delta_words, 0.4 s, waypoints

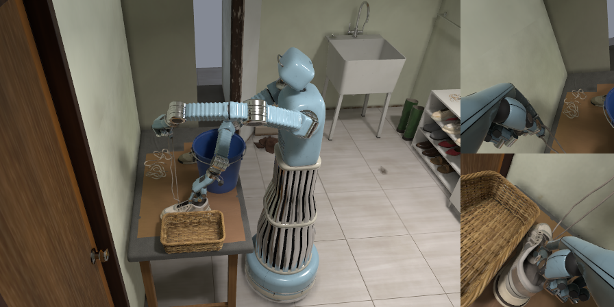R -114 1381 1414, 37 93 4, -93 37 -4, 0, tips 34 119 86, 32 167 127, 6 63 69, -9 58 63, -21 58 57. L -250 969 1389, 24 97 6, 73 -14 -66, 0, tips 16 -85 124, 18 -93 128, 6 -70 80, -10 -65 57, -22 -62 51. Camera 1477, 1 61 79, 100 -1 0

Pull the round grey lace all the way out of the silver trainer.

R right 1 down 9 away 1 tipaway 0t500500499i499500500m500500500r500500500l500500500 L right 1 up 14 tipaway 1t503480490i504522490m501501496r500500500l501500500
